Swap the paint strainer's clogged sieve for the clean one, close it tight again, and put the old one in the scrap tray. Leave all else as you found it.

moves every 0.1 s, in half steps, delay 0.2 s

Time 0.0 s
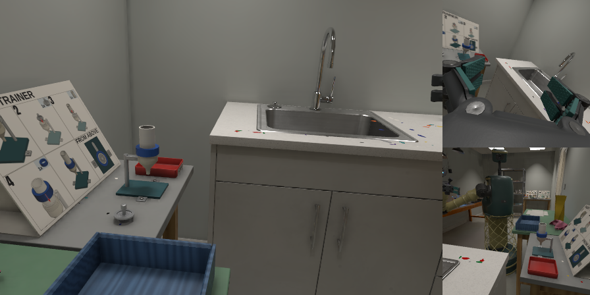C518 R613515421434512575573485567112e725575311

hold
B500500505
B500500517
R498500501 B500500533
R495500502 B500500548
B500500559
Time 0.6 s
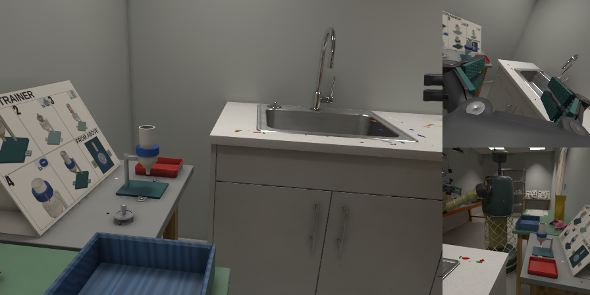C518 R604515423430512571569485570112e722575319

R496498500 B500500565
B500500567
B500500564
R499500498 B500500556
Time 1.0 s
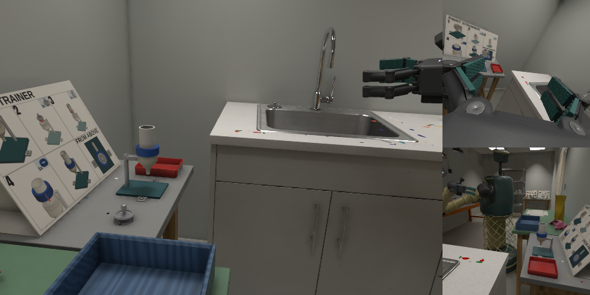C518 R569515426418512557555485582112e706575347

B500500544
B500500529
R504500498 B500500513
hold
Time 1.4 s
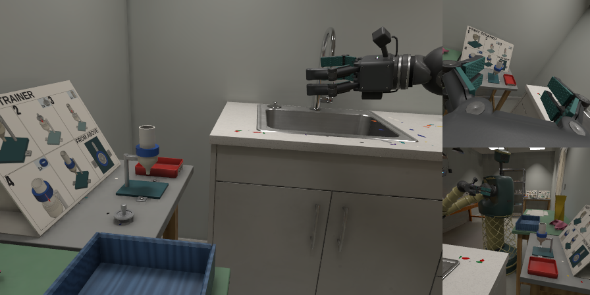C518 R545515425411512545543485589112e691575365

R504498498
hold
hold
hold
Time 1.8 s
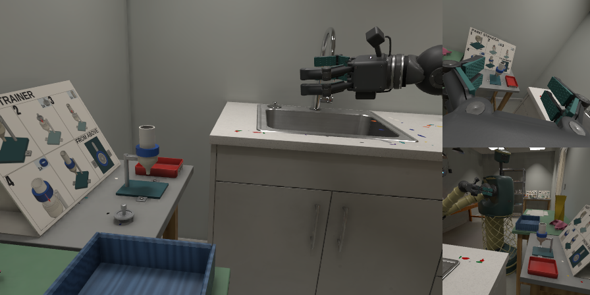C518 R545515425411512544543485589112e690575365

hold
R498498501
R495496504
R492496506501500502500
R490494507
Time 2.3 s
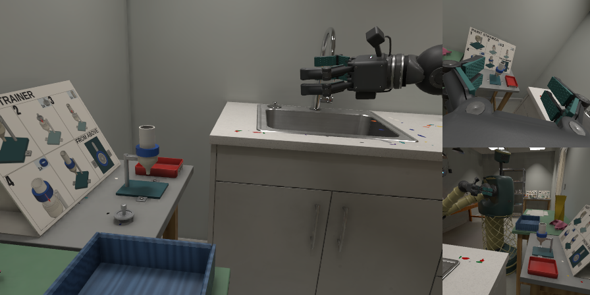C518 R545515425411512544543485589112e690575366

R489492509501500502500e499484513
R485492511e501478517
R484492514503500501500e497480519
R481488517503500503500e496480521
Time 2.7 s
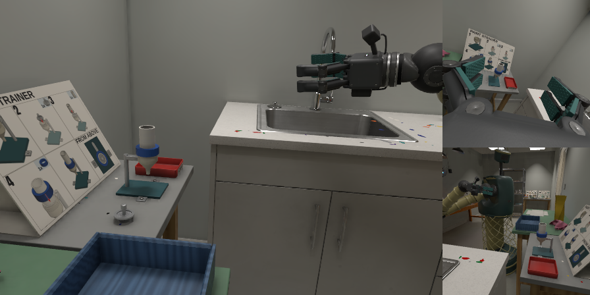C518 R543514427411510545543485589112e690572369

R479486518e496480526
R478488519503498503500e494476527
R476486519504498505500e494472527
R473486523e493470529
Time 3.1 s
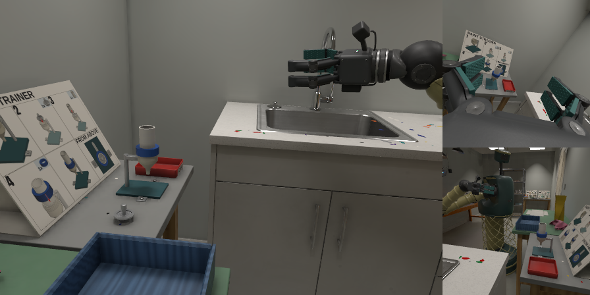C518 R539511431411508544543484589112e689567374

R470484522503500503500e490466533
R466484522504498505500e490464533
R464484522504498505500e488466533
R464482522506496504500e485460535
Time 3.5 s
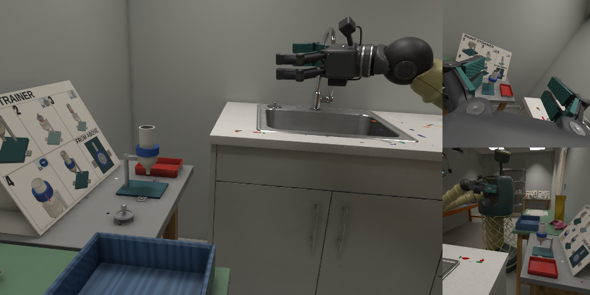C518 R532508436410505544542483589112e687559381

R459484522506496504500e486456537
R457484521506496504500e482454538
R454484520505496502500e482454538
R452486519507494501500e477452538
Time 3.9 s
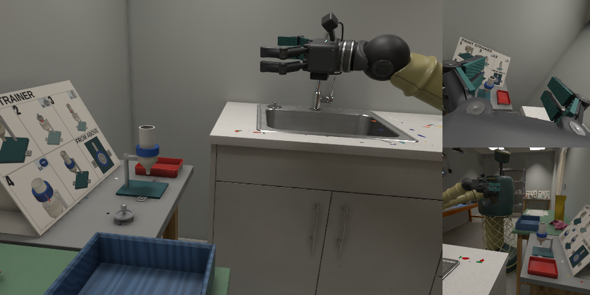C518 R524505441409500541540481590112e683549390

R450486515508494503500e473450538
R448488516508492503500
R445488513507492501500
R442490512509490500500
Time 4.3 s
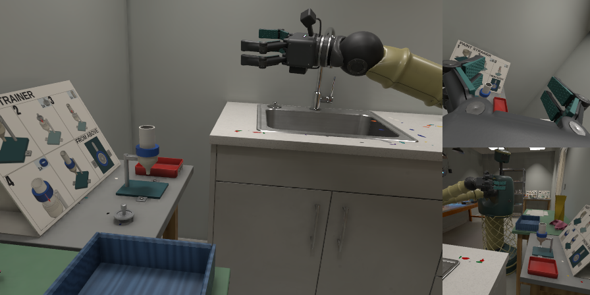C518 R513502445407497537536477590112e678538398

R440492509508490499500
R441494504508488499500
R440496502510488498500
R438500503509486496500
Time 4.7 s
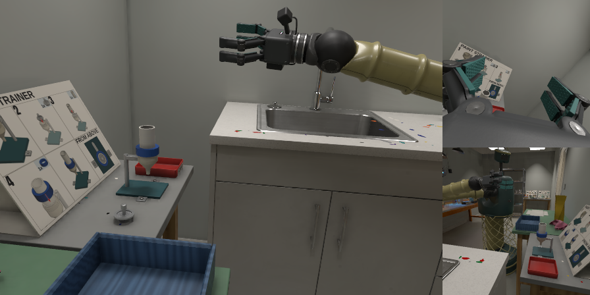C518 R500500448404495529529471591112e670525407

R436504499509486496500
R437508495508484494500
R438512492510484493500
R440508492510484493500
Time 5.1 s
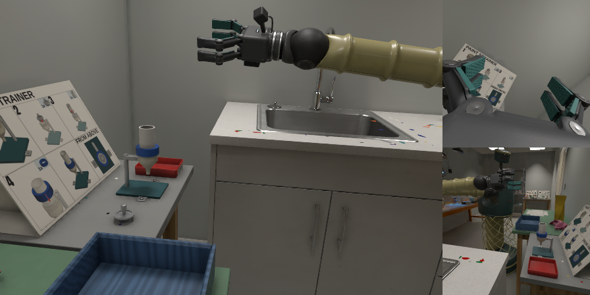C518 R487501449402496518518464592112e659510414

R441518489509482490500e446434521
R442518488510482487500e444432518
R443522485509482485500
R446528487509480485500
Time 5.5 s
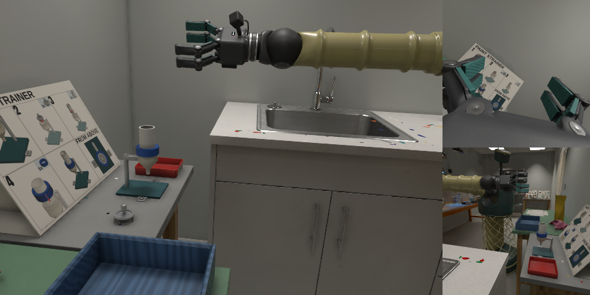C518 R474504447400502504503457590112e647497419

R451530487510480483500
R455532487509482481500e435438507
R457530486509482481500
R461536486508482479500
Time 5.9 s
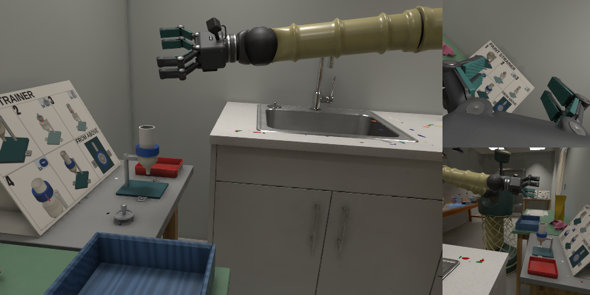C518 R462511444401514490485451586112e633482421

R464536487507482477500e429438498
R468538488509484476500e431446497
R472538491510484474500e430446494
R478538494509484472500e430446489
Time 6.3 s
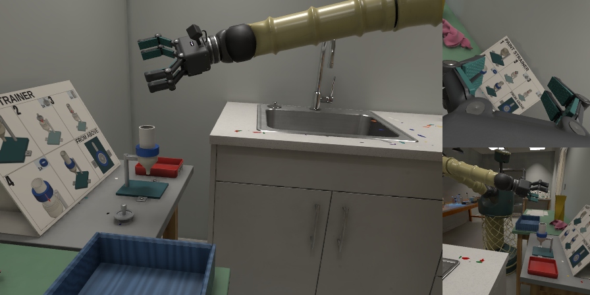C518 R454519442407530478465450579112e618470421

R481536495509486472500e428446486
R486534497509488472500e429448483
R489532500509488472500e431452482
R493530503509490472500e432456480
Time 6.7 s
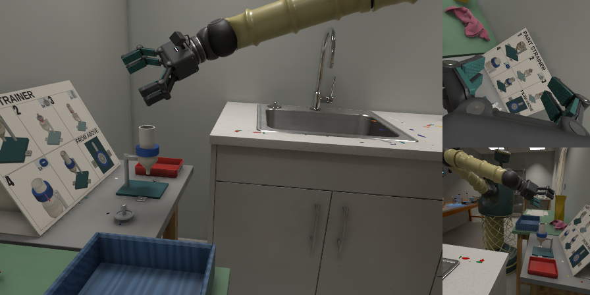C518 R450527441418549471447454571112e602459418

R495528504511492469500e431458478
R496524506511492469500e432460475
R500520509511494471500e434460474
R502518510511494471500e438464473
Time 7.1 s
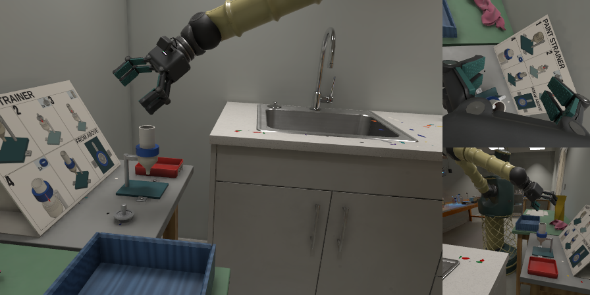C518 R449534442433568469432462563112e588451414

R503512512511496471500e439468474
R504510514512496473500e440470474
R504506514512498473500e443472470
R506502513512498473500e446476471
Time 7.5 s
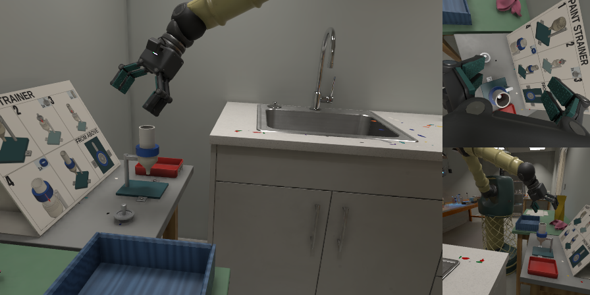C518 R449537445451583473423473558112e575444409

R506498513511500475500e449478472
R504496514512500477500e450478472
R504494514513500479500e453482473
R506492513513500479500e458482473
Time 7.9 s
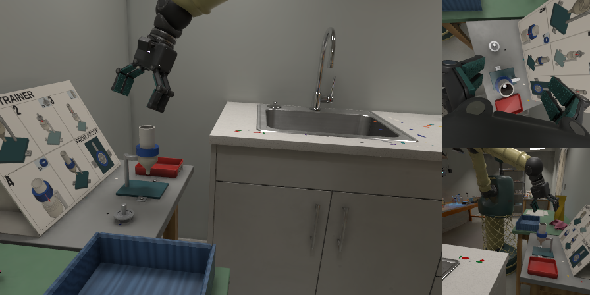C518 R451538449468592480418483555112e564439403

R506490513511502480500e461486476
R505488511510502483500e462488477
R504490509510502483500e465488476
R502488510511502484500e469490479
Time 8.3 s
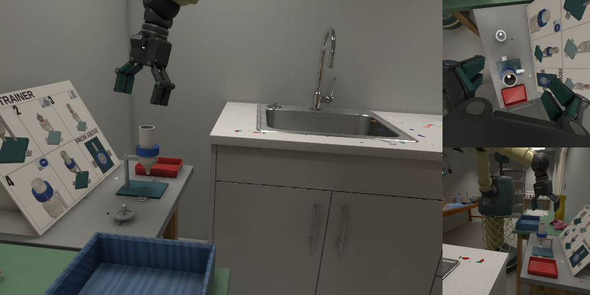C518 R452536452482598488417491555112e556436398

R501488508510502487500
R503488507508502488500
R502488505507502490500
R502490504507502490500
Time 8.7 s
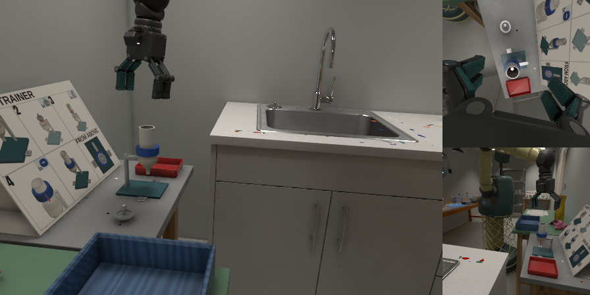C518 R453534454492600494417497555112e550434393

R502492504505500491500
R499492503504500494500
Re497500499
R501496502502500499500
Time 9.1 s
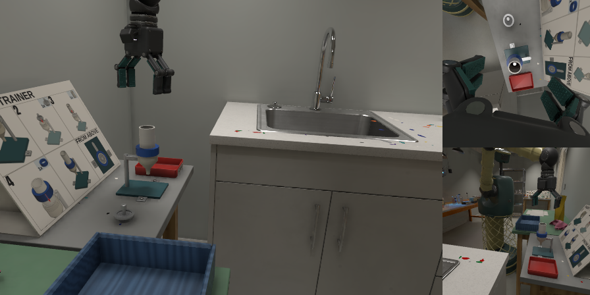C518 R453532455499600499417500556112e546433390

R503498501502500499500
hold
hold
hold
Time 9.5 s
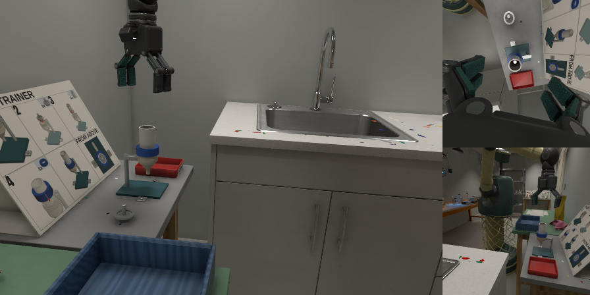C518 R453531456500600500417500556112e546433390

R500504500500504500476
R499524498500516500500
R497544499500530500500
R497552499500538500500
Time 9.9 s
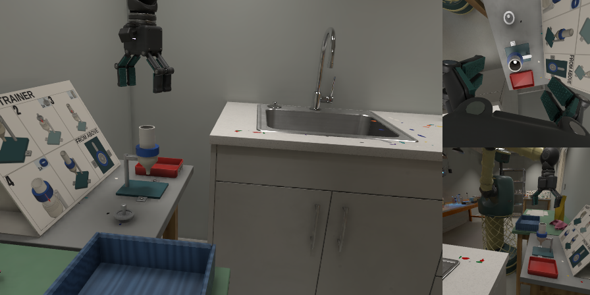C518 R453532456500600500419500559106e545433390

R499548498500542500500e474510496
R501532497500560500500e472504486
R499512498500580500500e464494472
R499502498500588500500e461490465
